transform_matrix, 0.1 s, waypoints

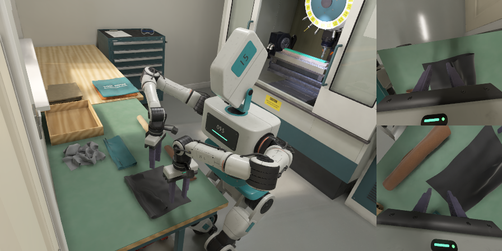R 374 -169 53, 1 0 -100, 81 58 1, 50. L 398 66 46, 2 0 -100, 100 -9 2, 46. Base. Camera 850 662 837, -53 -67 -51, -81 58 8
right matrix: -0.585 0.811 0.012 0.374 0.811 0.585 0.001 -0.169 -0.006 0.011 -1.000 0.053; gripper: 0.050
left matrix: 0.091 0.996 0.015 0.398 0.996 -0.091 -0.002 0.066 0.000 0.015 -1.000 0.046; gripper: 0.046
base: 0.000 0.000 0.000

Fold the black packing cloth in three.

right matrix: -0.458 0.889 0.013 0.363 0.889 0.458 0.000 -0.168 -0.006 0.011 -1.000 0.052
left matrix: 0.090 0.996 0.017 0.385 0.996 -0.090 -0.008 0.068 -0.006 0.017 -1.000 0.045
